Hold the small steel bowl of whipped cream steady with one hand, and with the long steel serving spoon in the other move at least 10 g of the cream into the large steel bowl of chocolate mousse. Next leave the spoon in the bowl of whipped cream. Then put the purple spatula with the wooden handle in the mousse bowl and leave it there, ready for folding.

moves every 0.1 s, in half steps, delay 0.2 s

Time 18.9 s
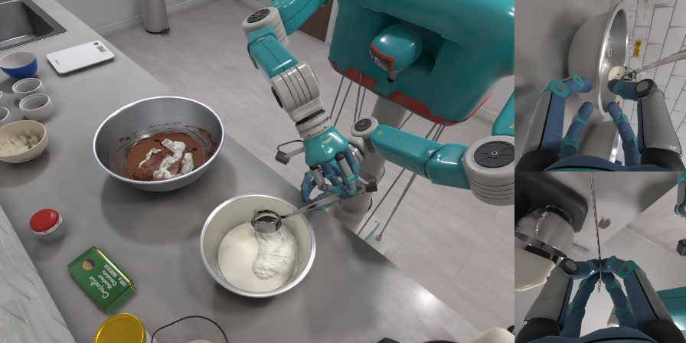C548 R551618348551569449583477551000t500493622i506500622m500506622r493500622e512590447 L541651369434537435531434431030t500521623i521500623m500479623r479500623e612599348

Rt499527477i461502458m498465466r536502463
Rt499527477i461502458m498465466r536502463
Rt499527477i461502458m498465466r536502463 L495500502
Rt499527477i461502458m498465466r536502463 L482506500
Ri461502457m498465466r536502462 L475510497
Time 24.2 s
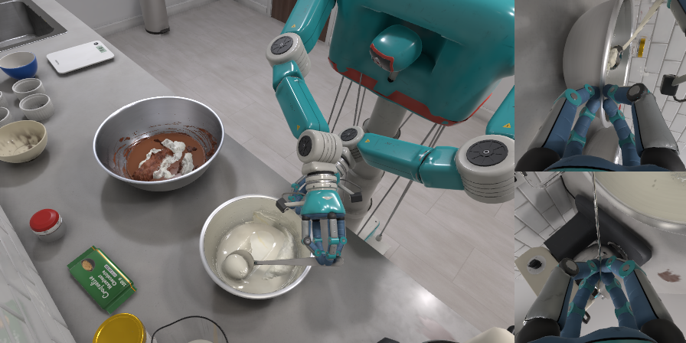C548 R542637325503549413598516513000t500493622i506500622m500506622r493500622e527603442 L533655365434537435531434431007t500513622i507500623m500493623r487500622e610600350

R510436543506498514500t499527478i461503456m497465466r536503465 Lt500493496i484498490m501516490r512498494
R509448536506498510500t499527478i461503456m497465467r536503465 Li484498490m501516490r512498494
R508464524504500506500t499527478i461503456m497465467r535503465 Li484498490m501516490r512498494
R505482512t499527477i461503455m497465466r535503464 Li484498490m501516490r512498494
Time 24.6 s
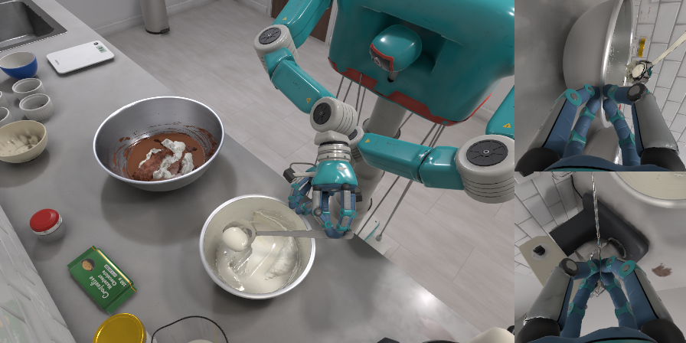C548 R544624332499553415595526515000t500493622i506500622m500506622r493500622e519599445 L533655365434537435531434431007t500512622i507500623m500493623r487500621e610600350

Rt499526477i461503455m497465466r536503464 Li484498490m502516490r512498494
R502496501502498501500t499526478i461503456m497465467r535503465 Li484498490m502516490r512498494
Rt499526478i461503456m497465467r535503465 Lt500494497i484498490m502516490r512498494
Rt499526478i461503456m497465466r535503465 Li484498489m502516489r512498494
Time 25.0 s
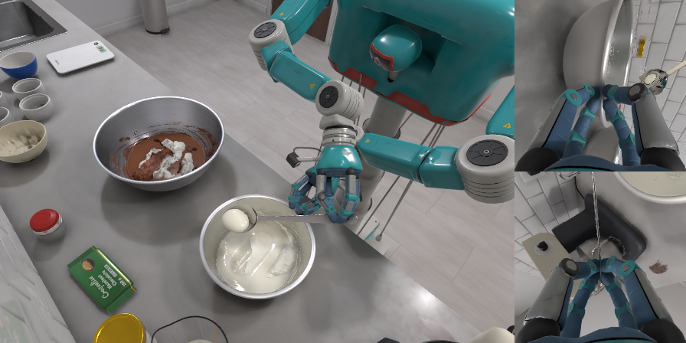C548 R545620335498554416595528515000t500493622i506500622m500506622r493500622e517597446 L533655365434537435531434431006t500512622i507500623m500493623r487500621e610600350

Rt499526478i461503456m497465466r535503465 Li484498489m502516489r512498494
Rt499526478i461503456m497465467r535503465 Li484498489m502516489r512498494
Rt499526478i461503456m497465467r535503465 Li484498490m502516490r512498494
Rt499526478i461503455m497465466r535504465 Li484498490m502516490r511498494
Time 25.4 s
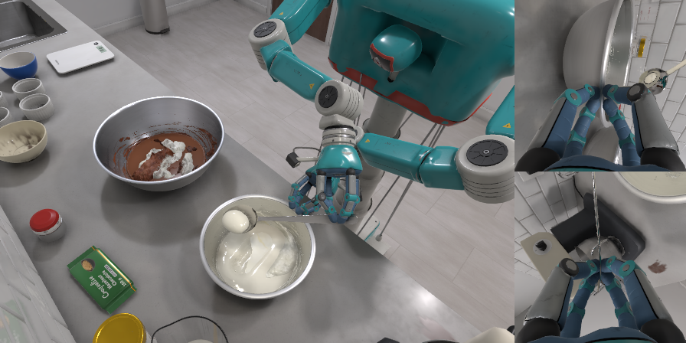C548 R545620335498555416595528517000t500493622i506500622m500506622r492500622e516597446 L533655365434537435531434431007t500512622i507500623m500493623r487500621e610600350

Rt499526478i461503455m497465466r535504465 Li484498489m502516489r511498494
R498496508t499526478i461503455m497465466r535504465 Li484498489m502516489r511498494
R487490531501498498500t499526478i461503455m497465467r535504465 Li484498489m502516489r511498494
R473482556502496496500t499526478i461503455m497465467r535504465 Li484498490m502516490r511498495
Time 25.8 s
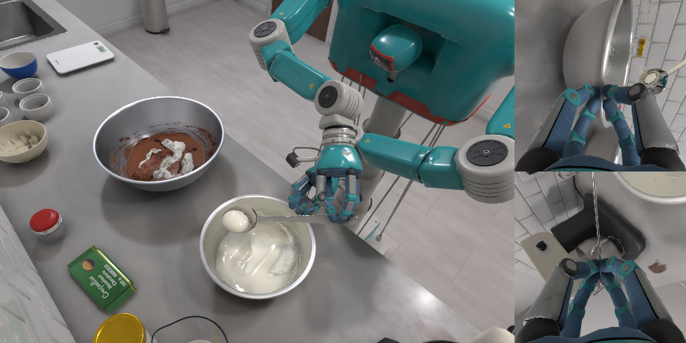C548 R545620335498555416595528516000t500493622i506500622m500506622r492500622e516597446 L533655365434537435531434431007t500512622i507500623m500493623r487500621e610600350

R460478576504494496500t499526478i461503455m497465466r535504465 Li484498490m502516490r511498495
R457476588505492494500t499526478i461503455m497465466r535504465 Li483497490m502516490r511498495
R454474593506490492500t499526478i461503455m497465466r535504465 Li483497490m502516490r511497495
R453472595506490492500t499526478i461503455m497465467r535504465 Li483497490m502516490r511497495
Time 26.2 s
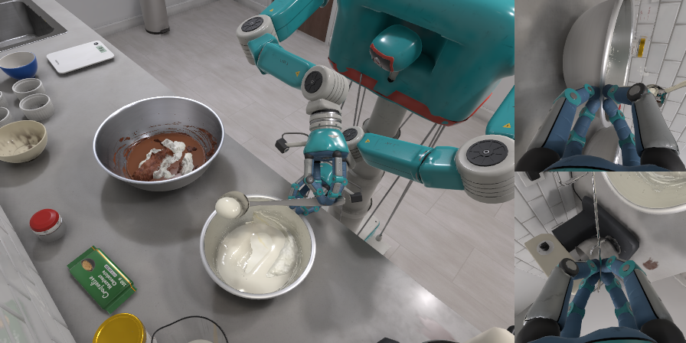C548 R539617346502556417595525519000t500493622i506500622m500506622r492500622e507597455 L533655365434537435531434431007t500512622i507500623m500493623r487500621e610600350

R454472593506492492500t499526478i461503455m497465467r535504465 Li483497489m502516489r511497494
R454472593504492491500t499526478i461503455m497465466r535504465 Li483497489m502516489r511497494
R454474593504490491500t499526478i461503455m497465467r536504465 Li483497489m502516490r511497495
R454474593506490492500t499526478i461503455m497465467r536504463 Lt501495498i483497489m502516490r511497495
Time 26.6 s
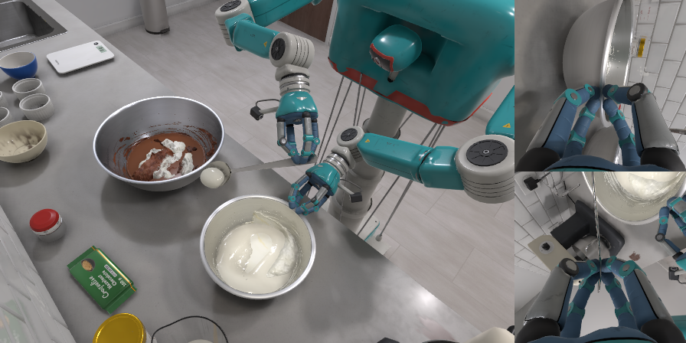C548 R528612366511559420595517526000t500493622i506500622m500506622r493500622e493595473 L533655365434537435531434431007t500512622i507500623m500493623r487500621e610600350

R455474591506490492500t499526478i461503455m497465467r535504465 Li483497489m502516490r511497495
R454480589508490493500t499526478i461503455m497465467r535504465 Li483497489m502516490r511497495
R454490584514486494500t498526478i461503455m497465467r536504464 Li483497489m502516490r511497495
R457500579519480494500t498526478i461503455m497465467r536504463 Li483497489m502516490r511497495
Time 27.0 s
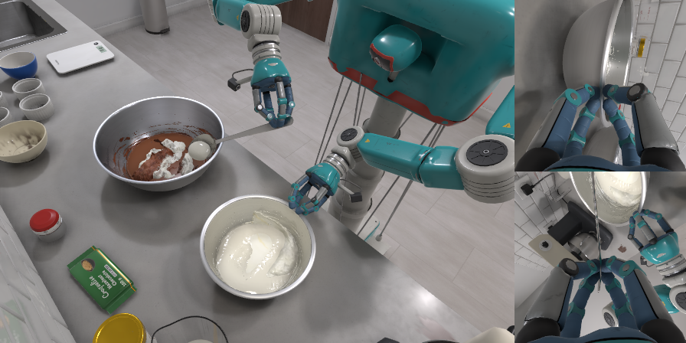C548 R518607386521561424594510534000t500493622i506500622m500506622r493500622e485590495 L533655365434537435531434431007t500513622i507500623m500493623r487500621e610600350

R458508575522476495500t498526478i461503455m497465467r535504465 Li483497489m502517490r510497495
R457512573524474496500t498526478i461503455m497465467r535504465 Li483497489m503517490r510497495
R458514571524472496500t498526478i461503455m497466468r536504464 Li483497489m503517490r510497495
R460514567527472495500t498526478i461503455m497465468r536504464 Li483497489m503516489r510497495
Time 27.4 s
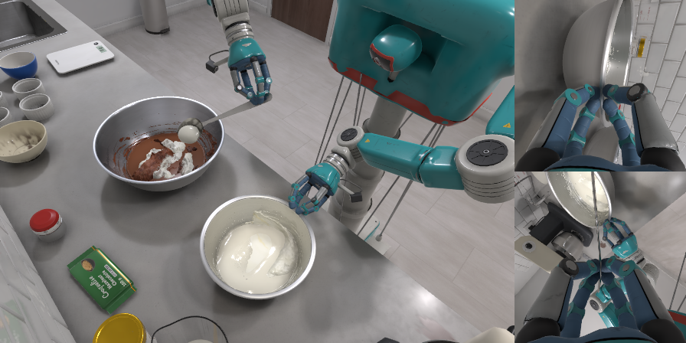C548 R507607404534569436588500547000t500493622i506500622m500506622r493500622e483585509 L533655365434537435531434431007t500513622i507500623m500493623r487500621e610600350

R465510557531470495500t498526478i461503455m497466468r536504463 Li483497489m503516489r510497495
R473504542538466496500t498526478i461503455m497466468r536504464 Li483497488m503517489r511497495
R480500523546460496500t498526478i461503455m497466468r536504464 Lt501494497i482497488m503517489r511497495
R486496511553456497500t498526478i461503455m497466468r536504463 Lt501494497i482497488m503517489r511497495
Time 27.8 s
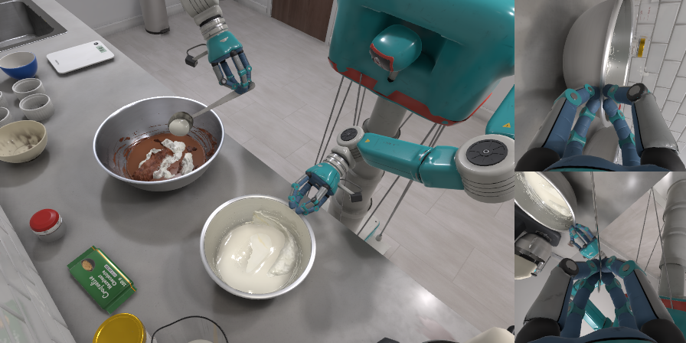C548 R498611419548578460576485563000t500493622i506500622m500506622r493500622e483583511 L533655365434537435531434431007t500513622i507500623m500493623r487500621e610600350

R490496506556456499500t498526479i461503455m497466469r536504464e513456379 Lt501494497i482497488m503517488r511497494
R492496507554458500500t498526478i461503455m496466469r537504462e522448388 Lt501494497i482497488m503517488r511497494
R494494508540468500500t498526478i461503455m496466469r537504461e523444413 Lt501494497i482497488m503517488r511497494e497498501
R496496507530476499500t498526478i461503455m496466469r537504462e524438434 L501496503t501494497i482497488m503517489r511497495
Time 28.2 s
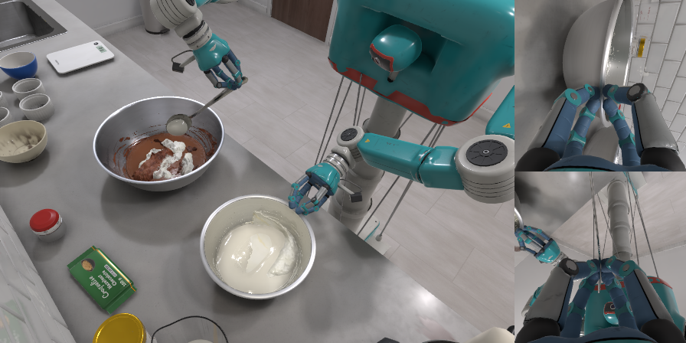C548 R495612424556582508553456573000t500493622i506500622m500506622r493500622e484577489 L533655365434537435531435431007t500512622i507500623m500493623r487500621e610600350

R496496504520486501500t498526479i461503455m496466470r537504462e521452457 Li482497488m503517489r511497495
Rt498526479i461503455m496466470r536504464 Lt501495497i482497488m503517489r511497495
R501498503t498526479i461503455m496466470r536504463 Lt501495497i482497488m503517489r511497495
R500498504499500502500t498526478i461503454m496466469r537504461 Li482497488m503517489r511497495
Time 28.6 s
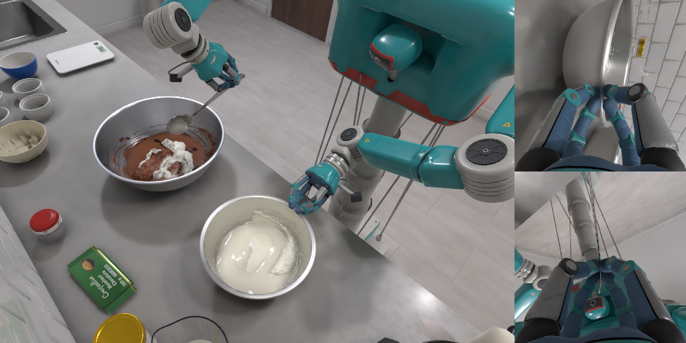C548 R493611425552576539538439569000t500493622i506500622m500507622r493500622e489565474 L533654365434537435531434431007t500512622i507500623m500493623r487500621e610600350

Rt498526478i461503454m496466469r537504461 Lt501495498i482497488m503517489r511497495
Rt498526479i461503455m496466470r536504463 Lt501495498i482497488m503517489r511496495
Rt498526478i461503454m496466469r536504463 Lt501495498i482497488m503517489r511496495
Rt498526479i461503455m496466470r536504463 Lt501495498i482497488m503517489r511496495
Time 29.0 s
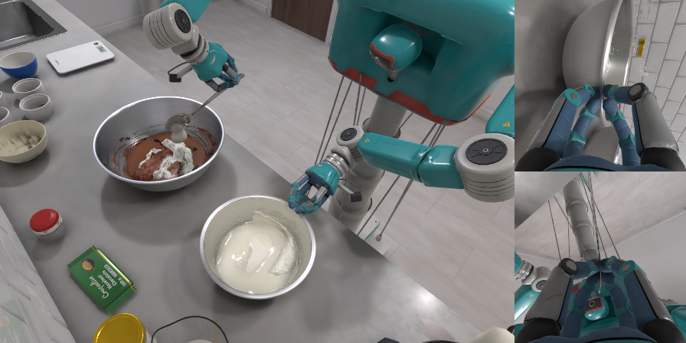C548 R493611426552576539538439569000t500493622i506500622m500507622r493500622e489564474 L533655365434537435531434431007t500513622i507500623m500493623r487500621e610600350

Rt498526478i461503454m496466469r537504462 Lt501495498i482496488m503517489r511496495
Rt498526478i461503454m496466469r537504462 Lt501495498i482496488m503517489r510496495
Rt498526479i461503455m496466470r536504463 Li482496488m503517489r510496495
Rt498526479i461503455m496466470r536504463 Li482496488m503517489r510496495
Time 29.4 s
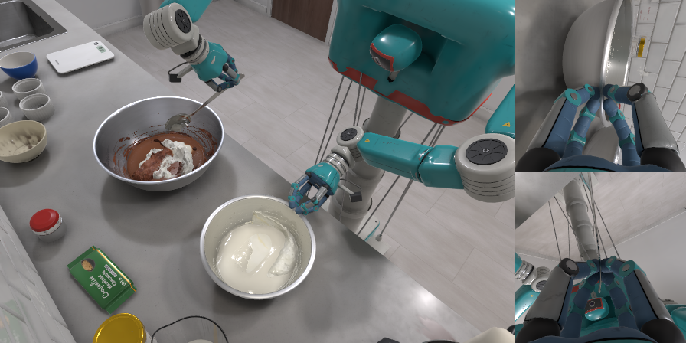C548 R493611426552576539538439569000t500493622i506500622m500507622r493500622e489564474 L533655365434537435531435431007t500513622i507500623m500493623r487500621e610600350

Rt498526479i461503455m496466470r536504463 Li482496488m503517489r510496495
Rt498526478i461504454m496466469r537504462 Li482496488m503517489r510496495
Rt498526478i461504454m496466469r537504462 Li482496488m503517489r510496495
Rt498526479i461504455m496466470r536504463 Li482496488m503517489r510496495
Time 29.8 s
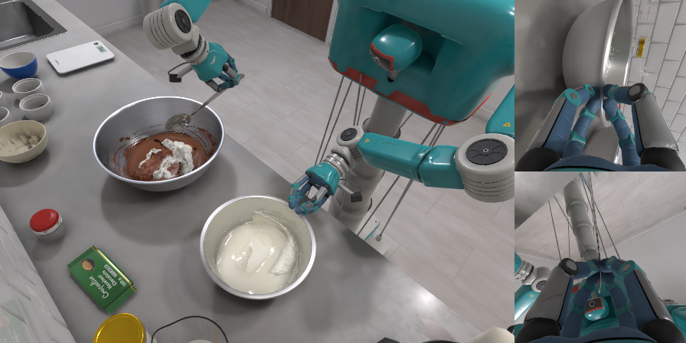C548 R493611426552576539538439569000t500493622i506500622m500507622r493500622e489564474 L533655365434537435531434431007t500513622i507500623m500493623r487500621e610600350

Rt498526479i461504455m496466470r536504464 Lt501495497i482496487m503517488r510496495
Rt498526479i461504455m496466470r536504463 Lt501495497i482496487m503517488r510496495
Rt498526478i461504454m496467469r537504462 Lt501495498i482496488m503517489r510496495
Rt498526479i461504455m496467470r537504463 Lt501495498i482496488m503517489r510496495
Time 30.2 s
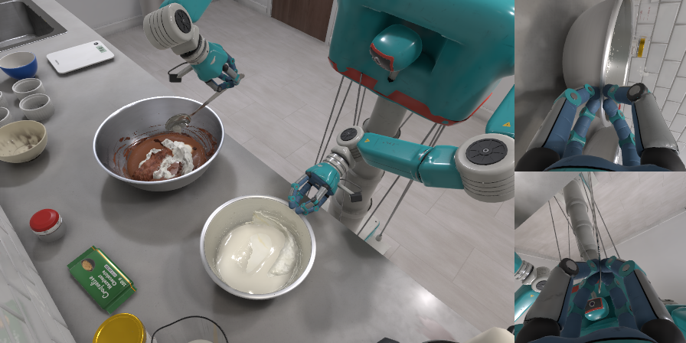C548 R493611426552576539538439569000t500493622i506500622m500507622r493500622e489564474 L533655365434537435531434431007t500513622i507500623m500493623r487500621e610600350

Rt498526479i461504455m496467470r536505463 Lt501495498i482496488m503517489r510496495
Rt498526479i461504455m496467470r536505464 Lt501495498i482496488m503517489r510496496
Rt498526479i461504455m496467470r536505463 Lt501495498i482496488m504517489r510496496
Rt498526479i461504455m496467470r536505463 Lt501495498i482496488m504517489r510496496
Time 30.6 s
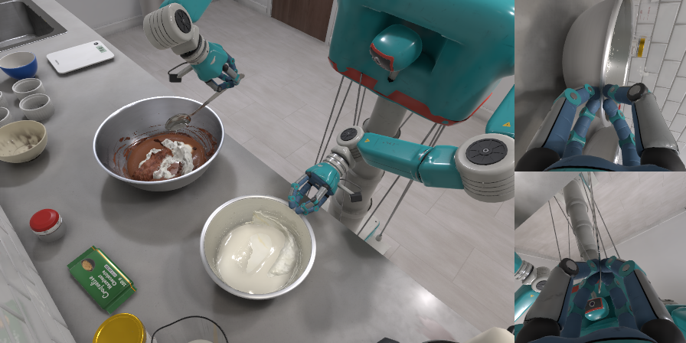C548 R493611426552576539538439569000t500493622i506500622m500507622r493500622e489564474 L533655365434537435531435431007t500513622i507500623m500493623r487500621e610600350

Rt498526479i461504455m496467470r536505463 Lt501495498i482496488m504517489r510496495
Rt498526479i461504455m496467470r536505463 Lt501495498i482496488m504517489r510496495
Rt498526479i461504455m496467470r536505463 Lt501495498i482496488m504517489r510496495
Rt498526479i461504455m496467470r536505463 Lt501495498i482496488m504517489r510496496
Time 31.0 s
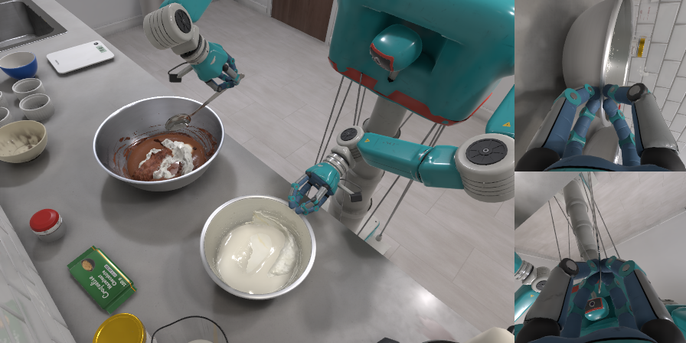C548 R493611426552576539538439569000t500493622i506500622m500507622r493500622e489564474 L533654365434537435531434431007t500513622i507500623m500493623r487500622e610600350

Rt498526478i461504454m496467470r536505463 Lt501495498i482496488m504517489r510496496
R504494497497502501500t498526478i461504454m496467470r536505463 Lt501495498i482496488m504517489r510496496
R509490491493508501500t498526478i461504454m496467470r536505463 Lt501495498i482496488m504517489r510496496
R515488483486514502500t498526479i461504454m496467470r536505463 Lt501495498i482496488m504517489r510496496
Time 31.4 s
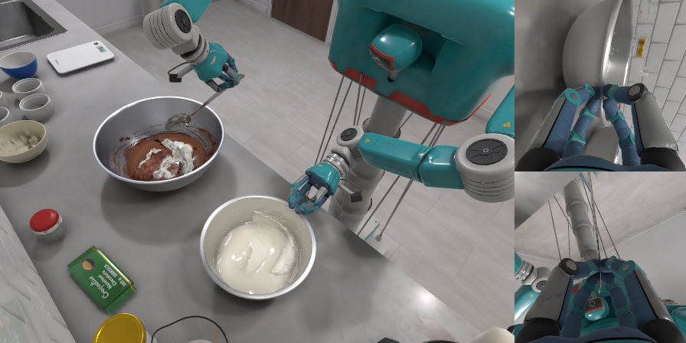C548 R493611426552576539538439569000t500493622i506500622m500507622r493500622e489564474 L533654365434537435531434431007t500513622i507500623m500493623r487500621e610600350

R519484476479518503500t498526479i461504454m496467470r536505463 Lt501495498i482496488m504517489r510496496
R521480470476522504500t498526478i461504454m496467470r537505462 Lt501495497i482496487m504517488r510496495
R522480469476526504500t498526479i461504454m496466470r536505464e490482533 Lt501495497i482496488m504517489r509496495
R522480469474526503500t498526479i461504454m496466470r535505465 Lt501495498i482496488m504517489r509496495
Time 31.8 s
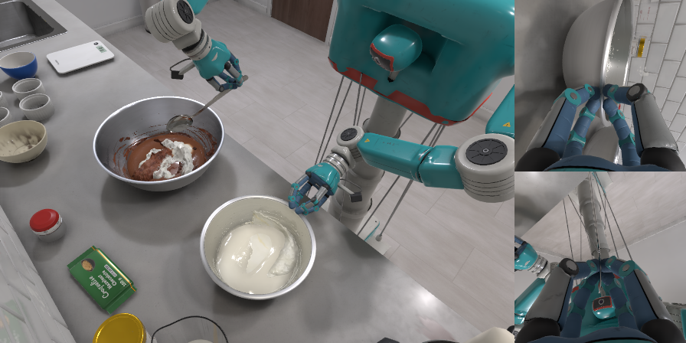C548 R495610422554579529544444570000t500493622i506500622m500507622r493500622e488563477 L533655365434537435531434431007t500513622i507500623m500493623r487500622e610600350

R522480469473524505500t498526479i461504454m496467470r536505464 Lt501496498i482496488m504517489r509495496
R525482468474524503500t498526479i461504454m496467470r536505463 Lt501496498i482496488m504517489r509495496
R527484464476524504500t498526479i461504454m496466470r536505464 Lt501495498i482496488m504517489r509495496
R532486453477524502500t498525479i461504454m496466469r535505465 Lt501495498i482496488m504517489r509495496
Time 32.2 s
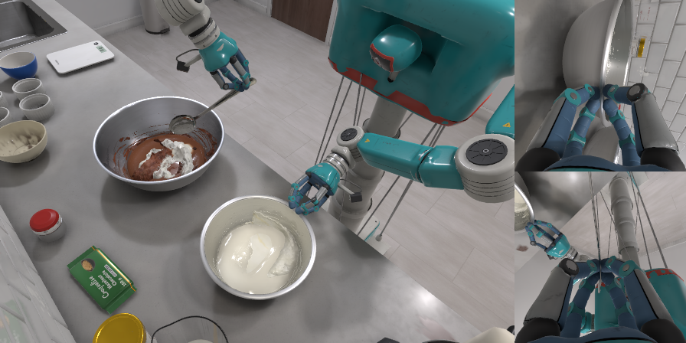C548 R500606413555584500560461570000t500493622i506500622m500506622r493500622e485561485 L533655365434537435531434431007t500513622i507500623m500493623r487500621e610600350

R539490439479520501500t498525479i461504455m496466470r535505466 Lt501495498i482496488m504517489r509495496
R547494427482518500500t498525479i461504454m496466470r535505466e507498472 Lt501496498i482496488m504517489r509495496
R551496418482518500500t498525479i461504454m496466469r535505465 Lt501496498i482496488m504517489r509495496
R552498417482518500500t498525479i461504454m496466469r535505465 Lt501496498i482496488m504517489r509495496
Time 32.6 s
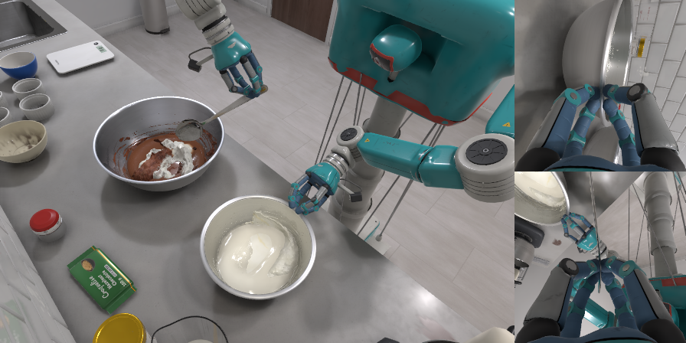C548 R507604402552582476572473564000t500493622i506500622m500506622r493500622e485561488 L533654365434537435531434431007t500513622i507500623m500493623r487500621e610600350

R552498417482518500500t498525479i461504454m496466469r535505466 Lt501496498i482495488m504517489r509495496
R552498417482518500500t498525479i461504454m496467470r535506466e518502449 Lt501496498i482495488m504517489r509495496
R553498415482520500500t498525479i461504454m496466470r535506467e522494451 Lt501496498i482495488m504517489r509495496
R552498417484520501500t498525479i461504454m496466469r535506467e526496448 Lt501496498i482495488m504517489r509495496
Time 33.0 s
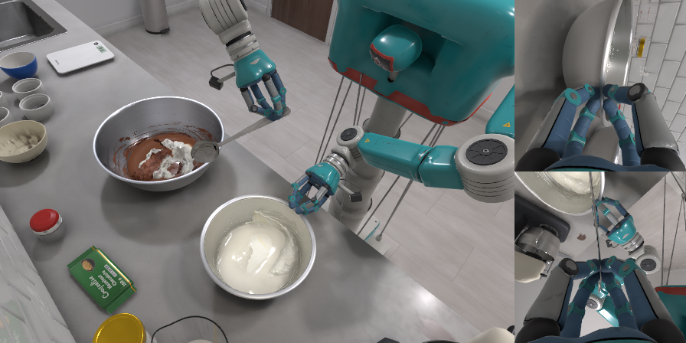C548 R519604383548577459580480557000t500493622i506500622m500506622r493500622e488562478 L533655365434537435531434431007t500513622i507500623m500493623r487500621e610600350

R552500417484518501500t498525479i461504454m496466469r535506466e530500443 Lt501496498i482495488m504517489r509495496
R553506419484516501500t498525479i461504454m496466469r535506466e535498442 Lt501496498i482495488m504517489r509495496
R551518423487514503500t498525479i461504454m495466469r535506466e541500440 Lt501496498i482495488m504517489r509495496
R550532426490514506500t498525479i461504454m495466469r535506466e547504436 Lt501496498i482495488m504517489r509495496
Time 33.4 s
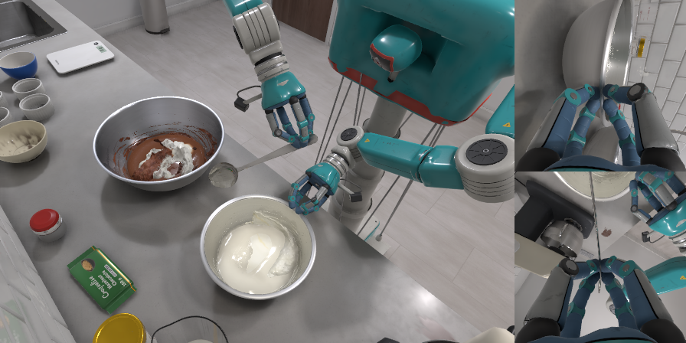C548 R530604364541571443587486547000t500493622i506500622m500506622r493500622e494562466 L533654365434537435531434431007t500513622i507500623m500493623r487500621e610600350

R549540428489514508500t498525479i461504454m495466469r534506467e553504437 Lt501496498i482495488m504518489r509495496
R549546433491512509500t498525479i461504454m495466469r535506466e559514435 Lt501496498i482495488m504517489r509495496
R547548436494510508500t498525479i461504454m495466469r535506467e563520440 Lt501496499i482495488m504517489r509495496
R543552443495510506500t498525479i461504454m495466469r534506467e564522447 Lt501496499i482495488m504518489r509495496
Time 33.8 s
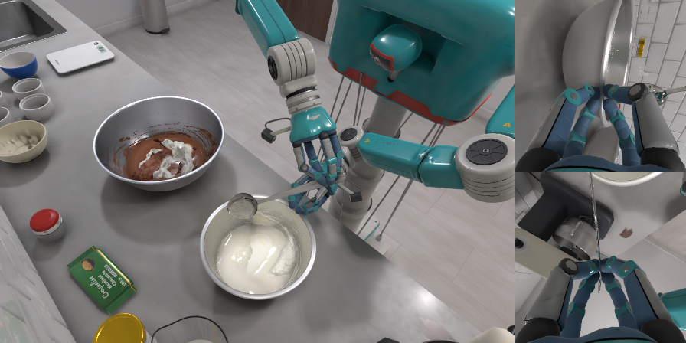C548 R541611347533567433592493538000t500493622i506500622m500506622r493500622e504563452 L533655365434537435531435431007t500513622i507500623m500493623r487500621e610600350

R533562460495508506500t498525479i461504454m495466469r534506468e552532459 Lt501496498i482495488m504517488r509495496
R523566476t498525479i461504454m495466469r534506468e540538473 Lt501496498i482495488m505518489r509495496
R516574490t498525479i461504454m495466469r535506467 Lt501496498i482495488m505517488r509495496
R513572497t498525479i461504454m495466468r534506467 Lt501496498i482495488m505517488r509495496
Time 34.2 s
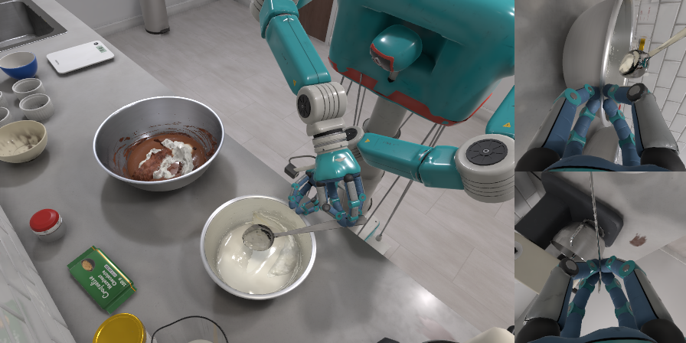C548 R551623334525565428595499532000t500493622i506500622m500506622r493500622e517569440 L533654365434537435531435431007t500513622i507500623m500493623r487500621e610600350

R509558500t498525479i461504454m495466468r534506468 Lt501496498i482495488m505518488r509495496
R504544500t498525479i461504454m495466469r534506467 Lt501496498i482495488m505517489r509495496
R502530501t498525479i461504454m495466469r535506466 Lt501496498i482495488m505517488r509495496
R502516501t498525479i461504454m495466469r535506466 Lt501496498i482495488m505517488r509495496
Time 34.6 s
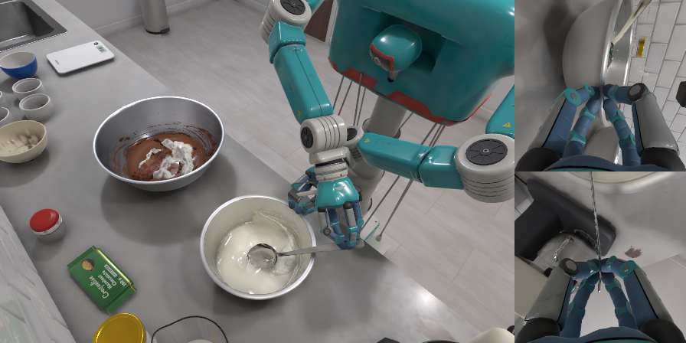C548 R553639333525565428595499532000t500493622i506500622m500506622r493500622e523579438 L533655365434537435531435431007t500513622i507500623m500493623r487500621e610600350

R501504503t498525479i461504454m495467471r536506463 Lt501496498i482496488m505517488r509495496
R503500504t498525479i461504454m495467471r536506464 Lt501496499i482495488m505518489r509495496
Rt498525479i461504454m495467471r536506464 Lt501496499i482496488m505518489r509495496
Rt498525479i461504454m495467471r536506464 Lt501496498i482496487m505518488r509494496
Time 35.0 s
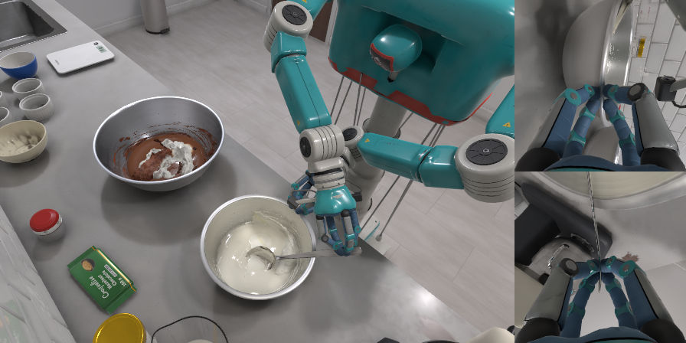C548 R553644333525565428595500532000t500493622i506500622m500507622r493500622e524583437 L533655365434537435531435431007t500513622i507500623m500493623r487500621e610600350

Rt498525480i461504455m495467471r536506464 Lt501496498i482496488m505518488r509494496
Rt498525479i461504454m495467471r536506463 Lt501496498i482496488m505518488r509494496
Rt498525479i461504454m495467471r536506463 Lt501496498i482496488m505518488r509494496
R502498501t499515490i473503477m498479486r524504482 Lt501496498i482495488m505518488r508494496
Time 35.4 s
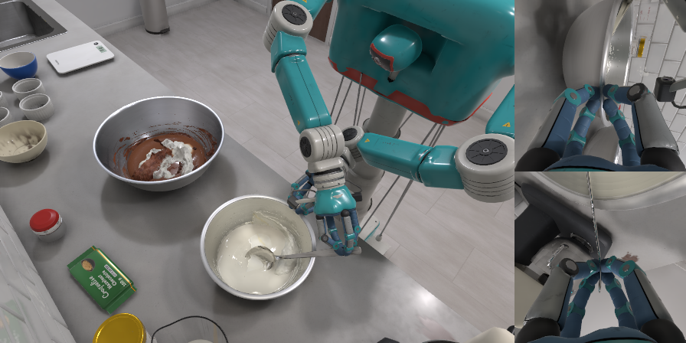C548 R553644333524565428595500532000t500493622i506500622m500507622r493500622e524583437 L533655365434537435531435431007t500513622i507500623m500493623r487500621e610600350

Rt500501499i497501499m500498499r503501499 Lt501496498i482495488m505518488r508494496
Rt500499500i501500500m500501500r499500500 Lt501496498i482495488m505518488r508494496
Rt500498500i502500500m500502500r498500500 Lt501496498i482495488m505518488r509494496
Rt500497499i502500499m500503499r497500499 Lt501496498i482495488m505518488r509495496
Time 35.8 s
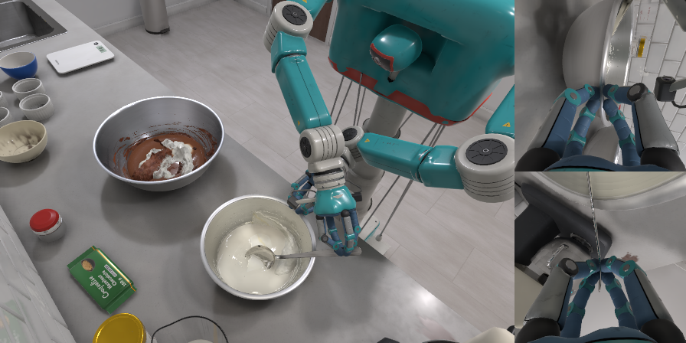C548 R553644333524565428595500532001t500493622i506500622m500507622r493500622e524583437 L533655365434537435531435431007t500513622i507500623m500493623r487500621e610600350

Rt500493500i508500499m500507499r493500500 Lt501496498i482495488m505518488r508495496
Rt500487500i514500499m500513499r487500500 Lt501496498i482495488m505518488r508495496
Rt500488501i513500500m500512500r487500500 Lt501496498i482495488m505518488r508495496
Rt500494501i507500501m500507501r493500501 Lt501496498i482495488m505518488r508495496
